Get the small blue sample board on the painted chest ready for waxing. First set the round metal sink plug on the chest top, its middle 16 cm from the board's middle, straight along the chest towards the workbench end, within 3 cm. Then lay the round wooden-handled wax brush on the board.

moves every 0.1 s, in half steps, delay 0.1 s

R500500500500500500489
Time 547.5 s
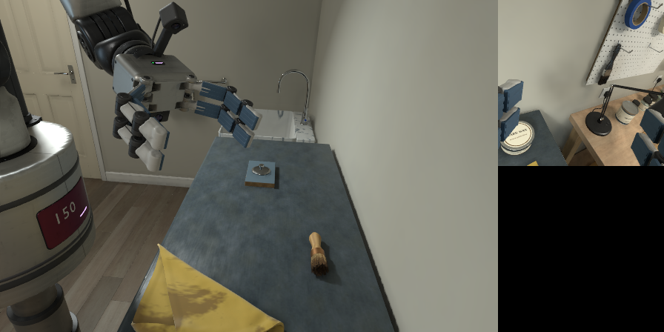C527 R493532330565533432431491429120e410440380

R503508521506504501500
R508522552516510501478
R513534586527514502500
R516542607533518504478
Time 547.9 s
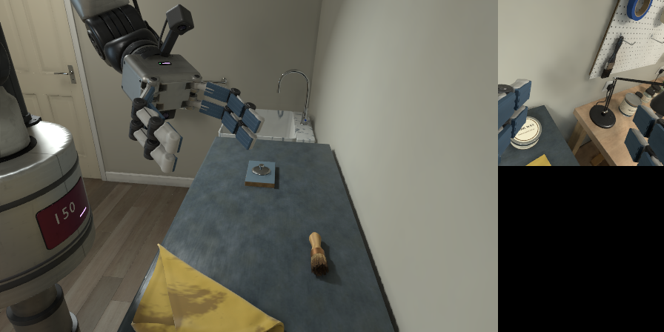C527 R494535336562538432428495431105e411440382

R515546616535520505500
R516548618536520506485
R515550616537520504500
R517550617537520504481
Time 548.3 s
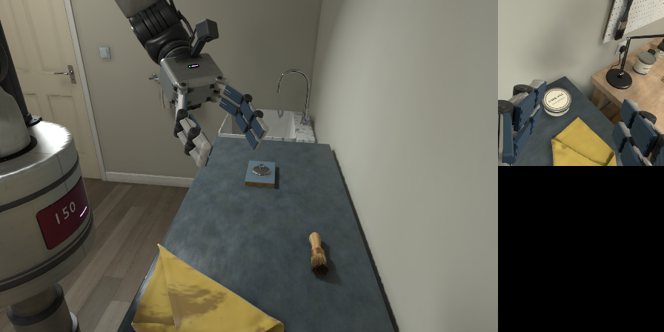C527 R497543358552555435419508442081e415442391

R515552616537520504500
R517550617537520504488
R518550615537520504500
R518552615537520504500
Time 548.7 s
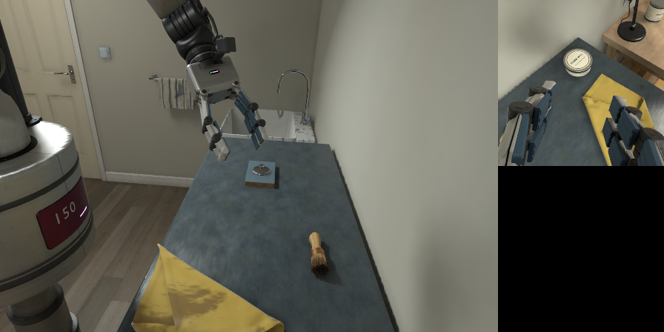C527 R500553381541572444411518458059e420445399

R516552614537520504500
R516552614537520504500
R517552612537520504500
R517552612537520504500
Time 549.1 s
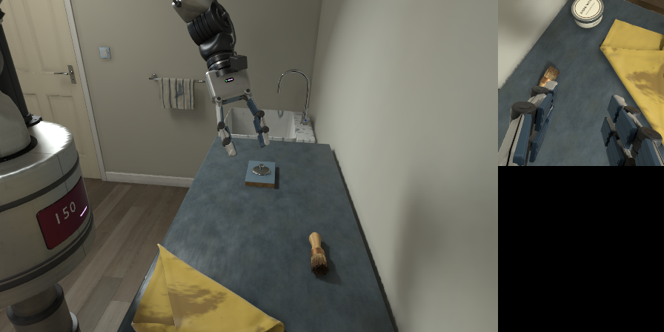C527 R503563404532585458406524476058e427451406

R517554612538520503500
R517554612538520503500
R517554612537520504500
R518554610537520504500
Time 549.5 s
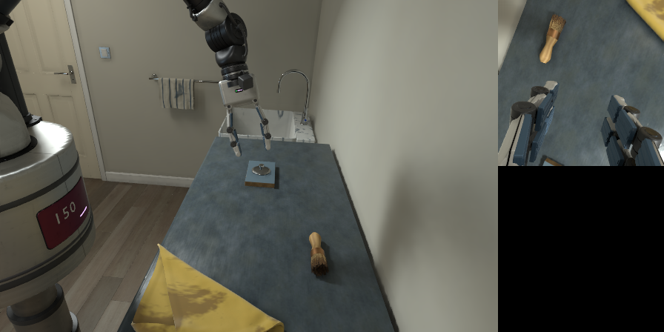C527 R506574426525594477403525496058e434459413

R518554610537520504500
R517556609538522503500
R517556609538522503500
R517556609538520503500
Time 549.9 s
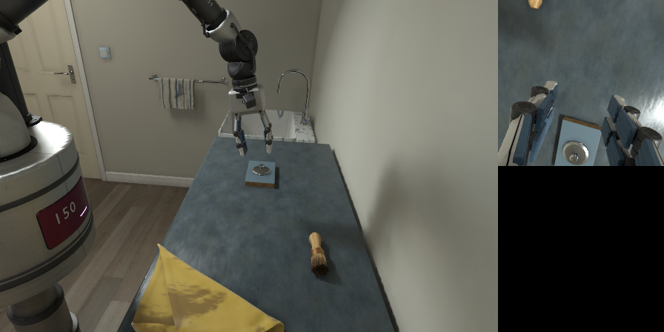C527 R509585449520598497403521515058e440468419

R519556613537520504500
R518558610537520504500
R518558610537522504500
R518558608538522503500
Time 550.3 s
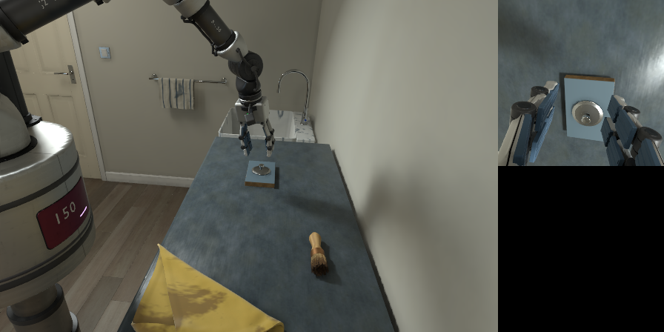C527 R512596471518597518406512533058e446480426

R518552600537520502500
R515546585531516503500
R512532560522512502500
R507516526
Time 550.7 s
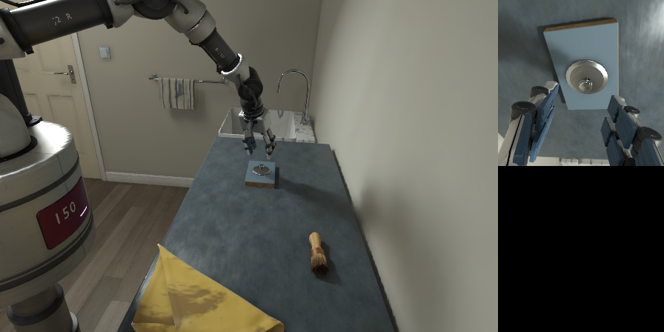C527 R515606490520591536411501546058e449494431

hold
hold
hold
hold
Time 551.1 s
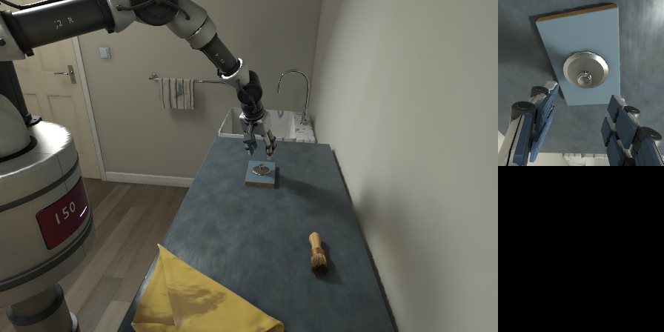C527 R516607492520590539412500547058e450497432

R502504501500500500489
R504520509
R506540518500500500477
R506552520
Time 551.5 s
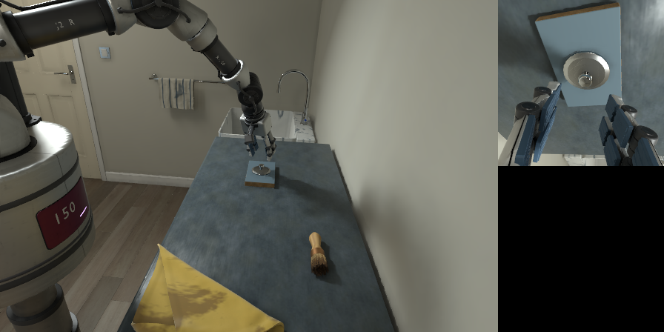C527 R516609493520590539412500547049e450498433

R506548518
R504538512
R503526507
R502514504
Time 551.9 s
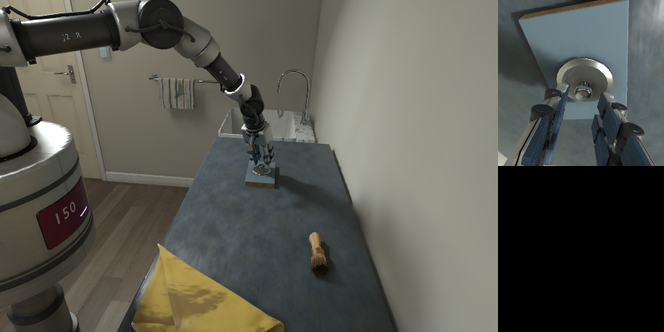C527 R517618496520590538412500547035e451508435

hold
hold
R500500500500500500478
hold
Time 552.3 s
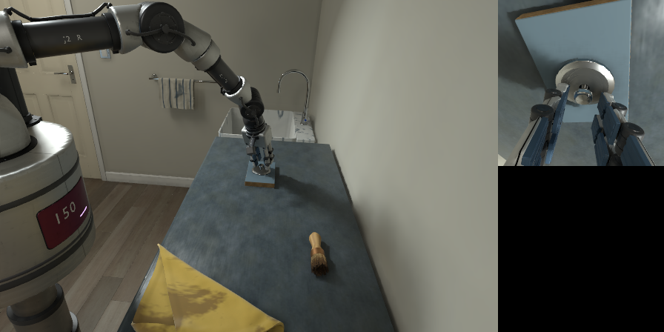C527 R518619496520590539412500547035e451510435

hold
hold
hold
hold
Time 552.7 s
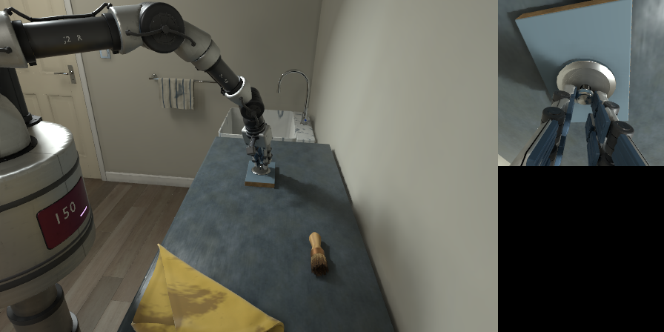C527 R518619496520590539412500547020e451511435

R498496499
R499480494500500500490
R499464490
R501468491
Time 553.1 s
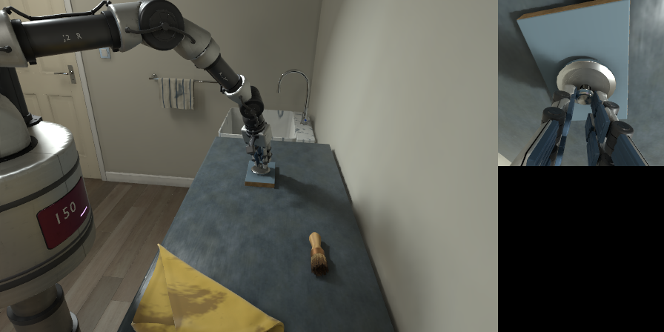C527 R517617496521590539412500547019e451509435

R499486494
hold
hold
hold
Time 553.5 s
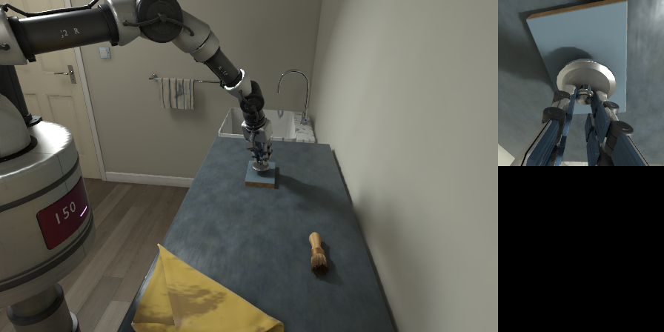C527 R517614495520590539412500547019e451505434

hold
hold
hold
R498500466
R493498428
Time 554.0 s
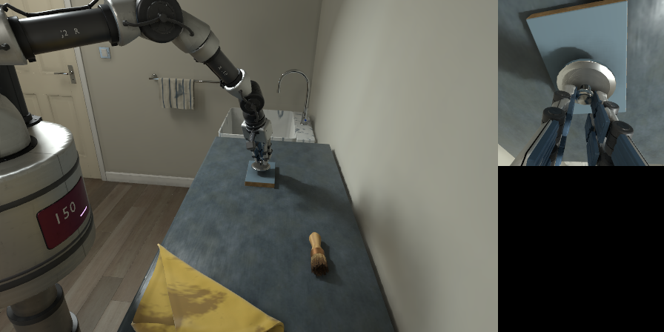C527 R517614495520590539412500547019e451505434

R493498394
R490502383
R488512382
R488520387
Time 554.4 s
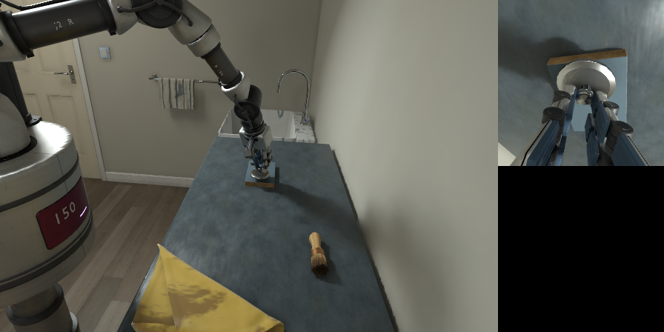C527 R516614477521590539412500548019e453497426

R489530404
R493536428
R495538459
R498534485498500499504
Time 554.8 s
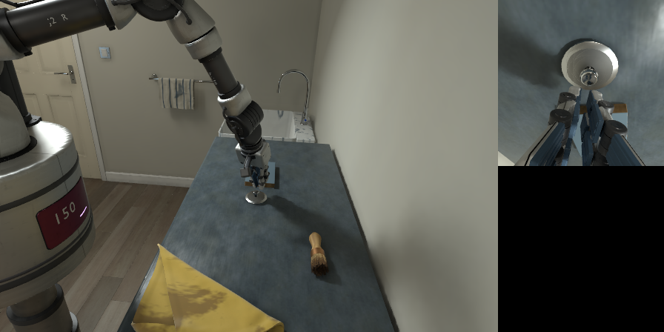C527 R514619458520590539412499547009e457494416

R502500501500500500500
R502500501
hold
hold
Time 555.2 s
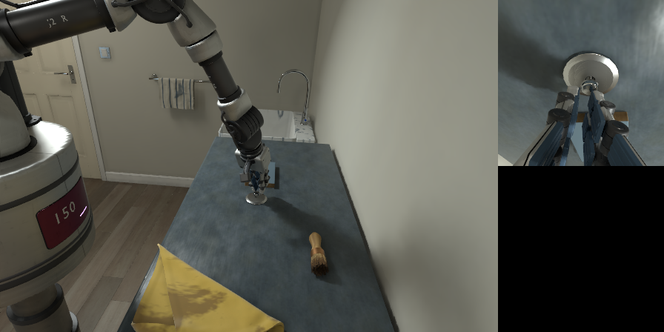C527 R514620457520589540412499547013e458495415

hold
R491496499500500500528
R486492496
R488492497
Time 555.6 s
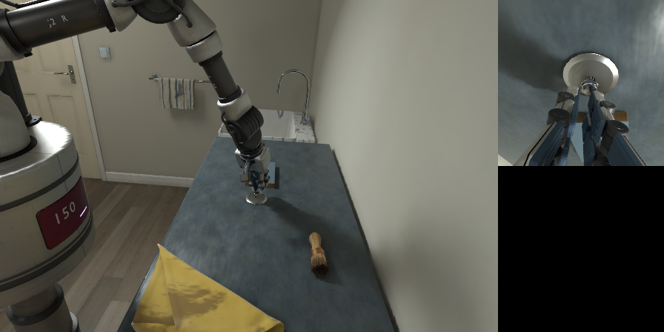C527 R514620457520590540412499547013e457494415

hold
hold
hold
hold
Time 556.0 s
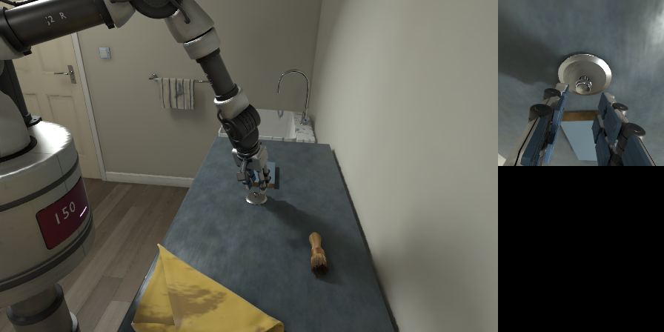C527 R512619456520590540412499547040e457493415

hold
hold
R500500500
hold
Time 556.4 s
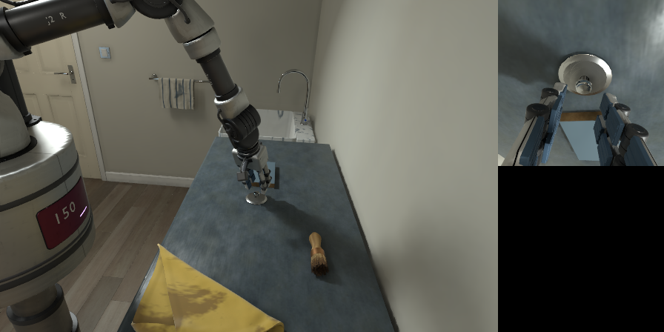C527 R512619456520590540412499547041e457493415

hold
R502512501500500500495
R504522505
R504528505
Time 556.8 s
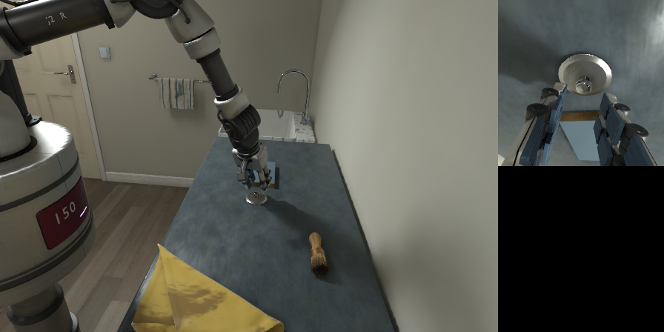C527 R512619457520590540412499547041e457493415

R504520505
hold
hold
R500500500
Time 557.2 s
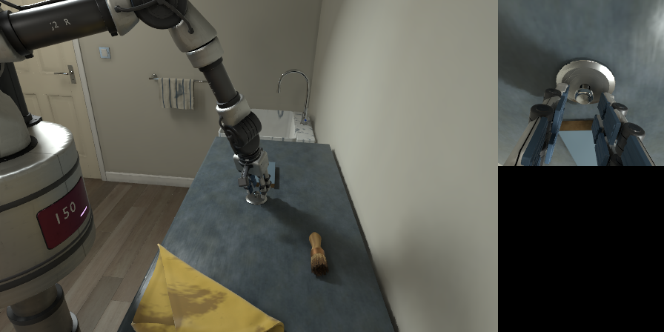C527 R513624457520590540412499547036e458497416

R500500500500500500477
hold
hold
hold
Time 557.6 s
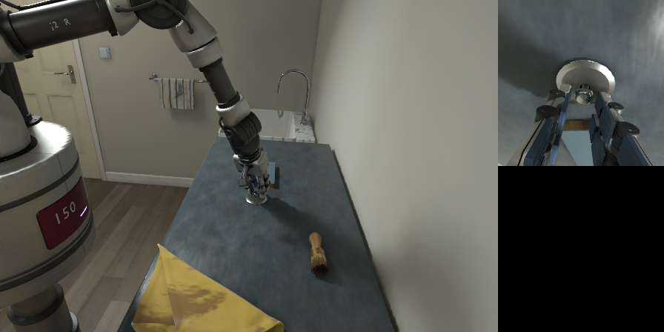C527 R513624457520590540412499547025e458497416

hold
hold
hold
R500492500500500500492
R500482500
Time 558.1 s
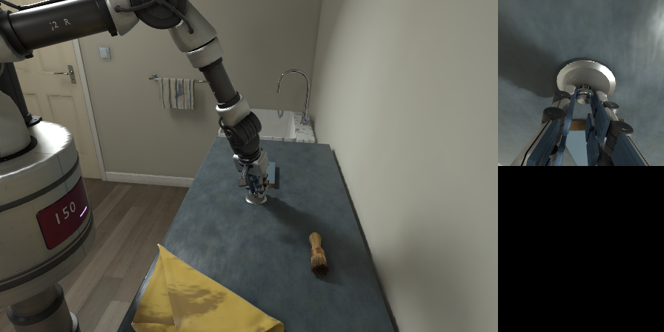C527 R513624457520590540412499547019e458497416

hold
R500492500
hold
hold
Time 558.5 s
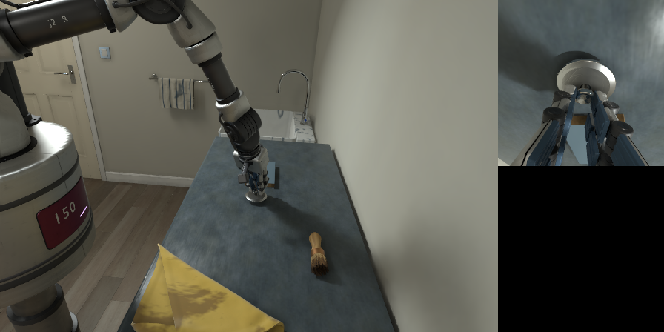C527 R513621457520590540412499547019e457495416

hold
hold
hold
R503504495
R505510492
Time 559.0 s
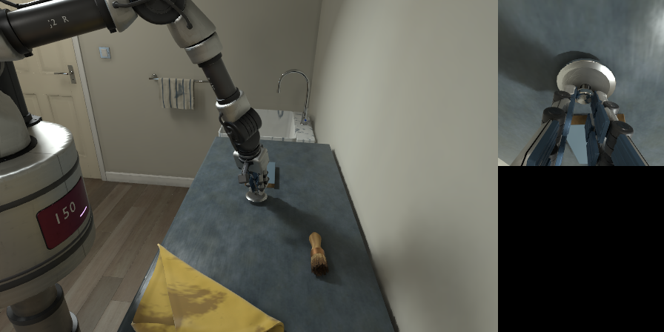C527 R513621457520590540412499547019e457495416

R504514490
R503512495
R501508498
hold
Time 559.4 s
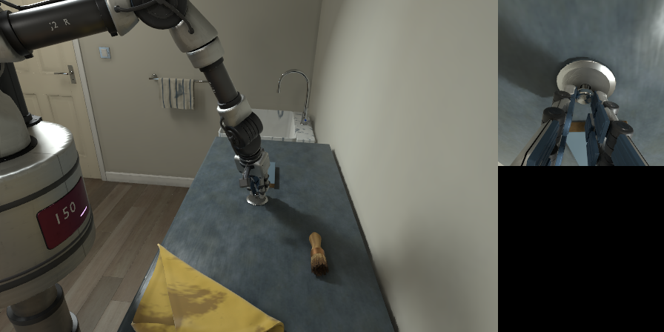C527 R514623456520590540412499547019e458497415

hold
R500502500500500500513
hold
hold
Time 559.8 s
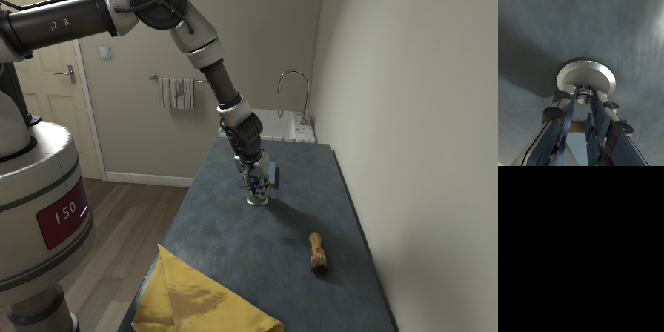C527 R514624456520590540412499547021e458497415

hold
hold
hold
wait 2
R501466494497498498511
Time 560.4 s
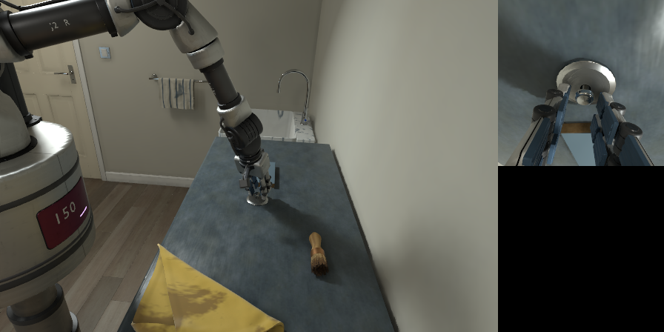C527 R514624456520590540412499547032e458497415

R505432484492494495522
R519412458486490492500
R528424428481486488517
R540448402480484487500
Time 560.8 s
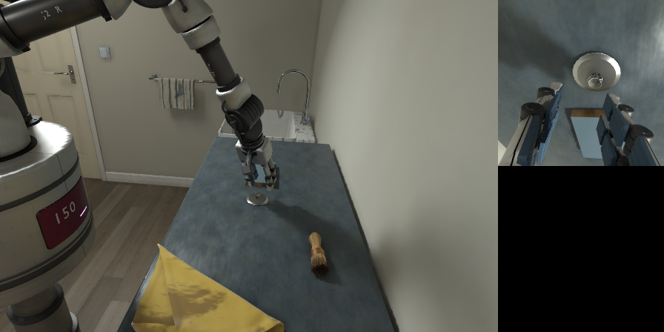C527 R516612451523591535410506543052e456489413

R546470388480484487500
R547488383480484487500
R548496381479484485500
R547504383479484485500
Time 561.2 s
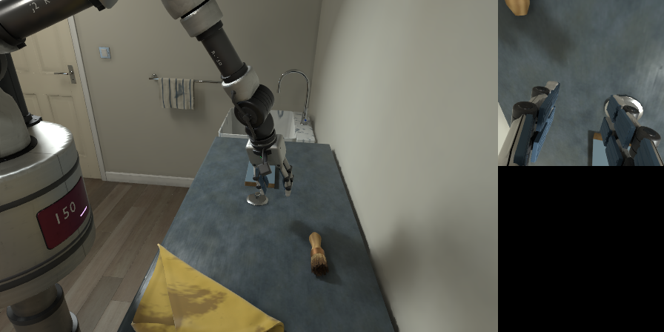C527 R524606430528593525407519531056e456483403

R548508381478486486500
R548514384480486487500
R546518388480486487500
R539520399481486488500
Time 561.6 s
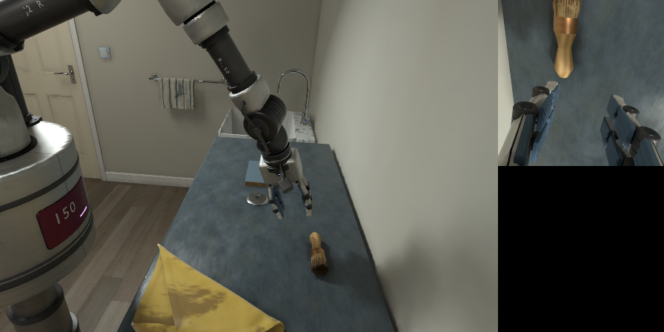C527 R534608406534593516407531518056e459485393

R532518419484490488500
R519512451491494492500
hold
R501500498
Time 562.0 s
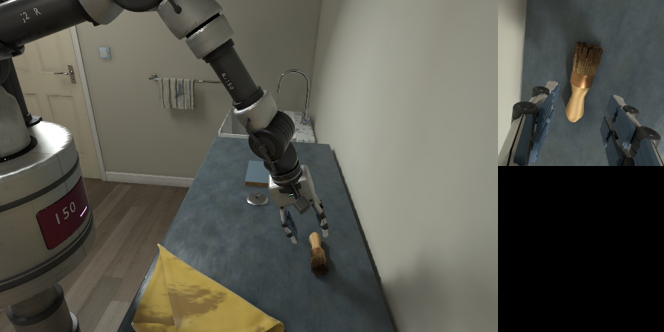C527 R539611393539591511408538509056e461489386

hold
hold
hold
R511522502
R521544504500500500491
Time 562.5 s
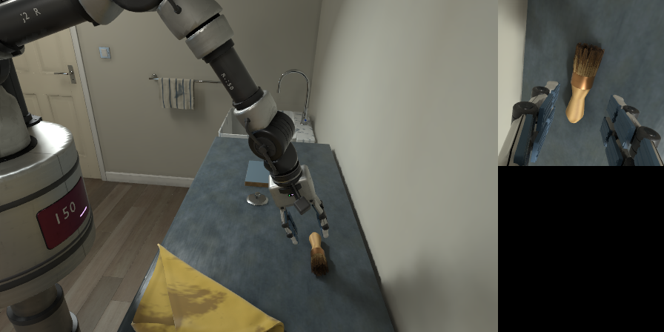C527 R539611393539591510408538509056e461489386

R527560505
R529558506500500500486
R520546505
R513532506
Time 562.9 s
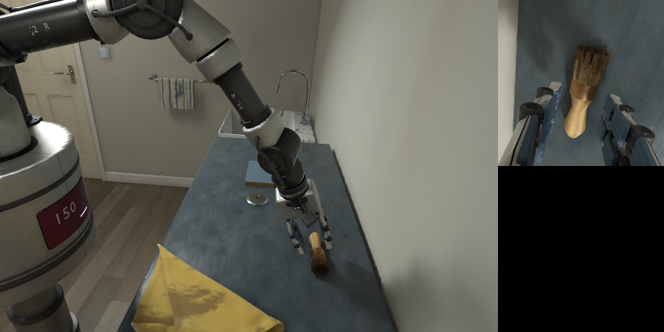C527 R544621393539592510408538509045e464500386

R508516503
hold
hold
R498500499500500500482
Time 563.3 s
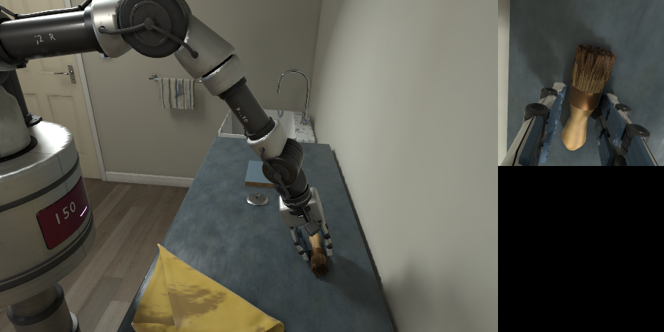C527 R546625394539592510408538509042e466505387

hold
hold
hold
hold
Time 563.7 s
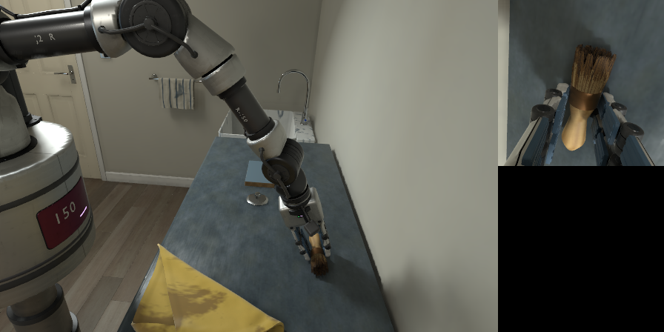C527 R546625394539592510408538509034e466505387

hold
R500496500
R499476506
R497456512
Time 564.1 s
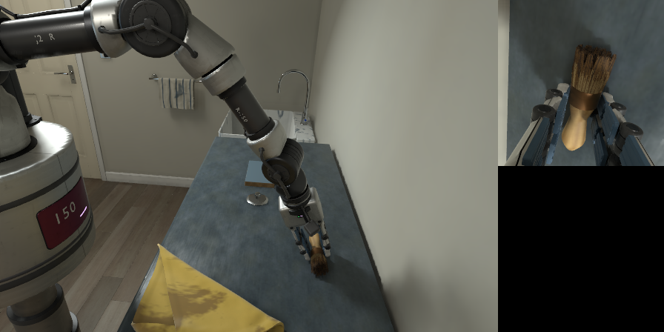C527 R546625394539592510408538509033e466505387

R497462512
hold
R499500502
hold
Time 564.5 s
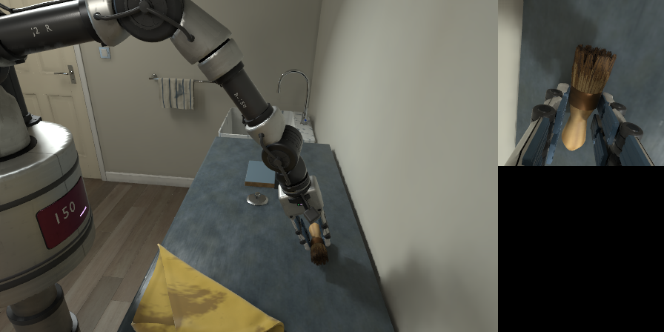C527 R545619396539592510408538509033e464500388

hold
R489488529
R482478559
R473472589
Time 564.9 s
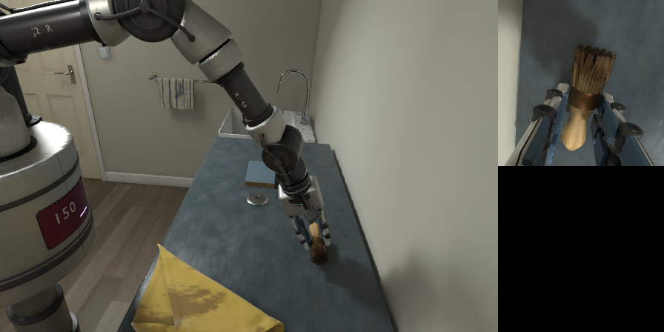C527 R545618397539592510408538509033e464499389

R467472602
R466476608
R466480608
R467486609
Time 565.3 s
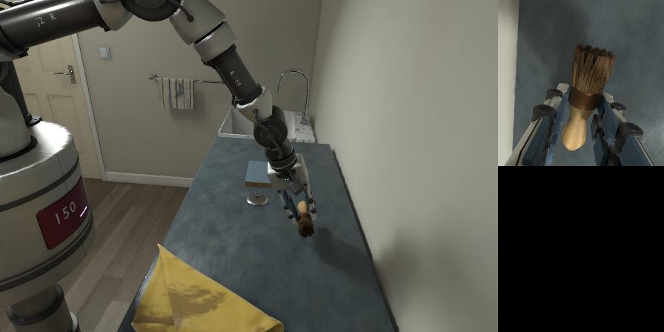C527 R539613416539592510408538509033e461492400

R465490610
R464490612
R465492610
R466496608
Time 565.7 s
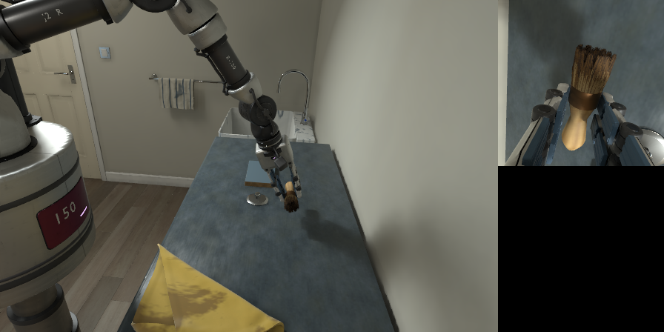C527 R532611438539592510408538509033e456490413

R465500610
R465502610
R465502610
R465504610
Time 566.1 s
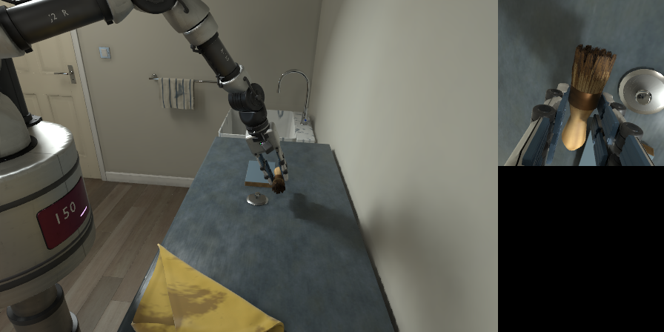C527 R525610462539592510408538509033e450492429

R466508608
R467514607
R469522599
R474530580
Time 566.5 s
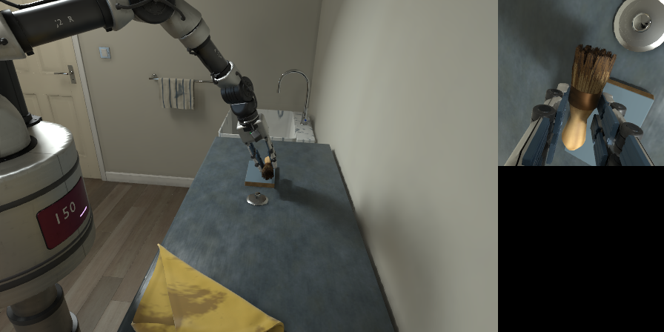C527 R519612481539592510408538509033e446497437

R481534561
R491534534
R495530516
R499518502
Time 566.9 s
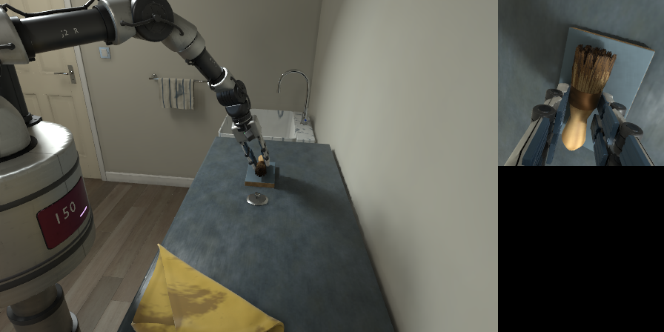C527 R515618494539592510408538509033e443507444

hold
hold
hold
hold
R500502500500500500510
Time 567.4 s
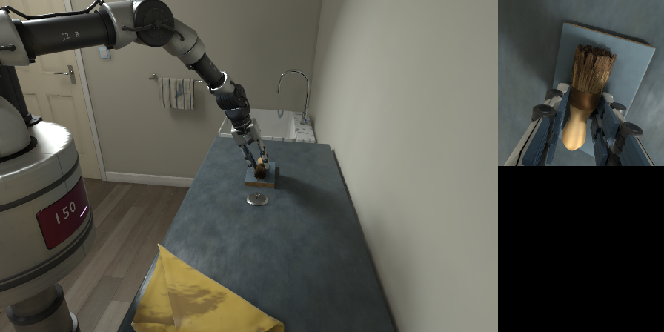C527 R515620494539592510408538509033e443509445

R500502500500500500509
hold
hold
R498494499500500500504
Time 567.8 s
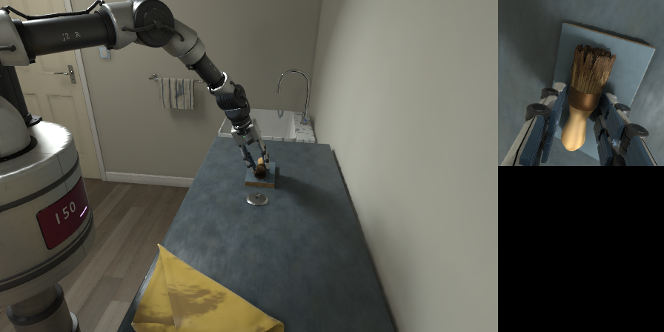C527 R515621494539592510408538509042e443509445

R486468496
R474434493500500500517
R461406487
R454396483500500500523
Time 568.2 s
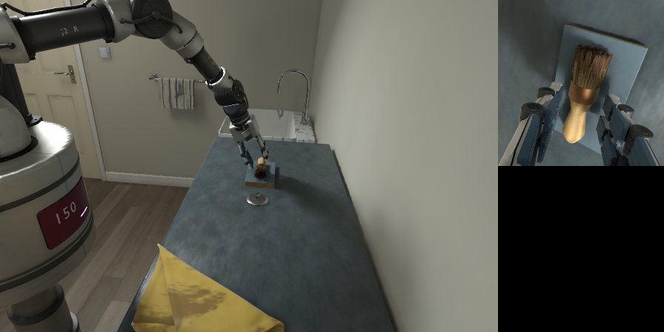C527 R512615493539592510408538509050e442502444

R457402483
R465420485
R478454491
hold
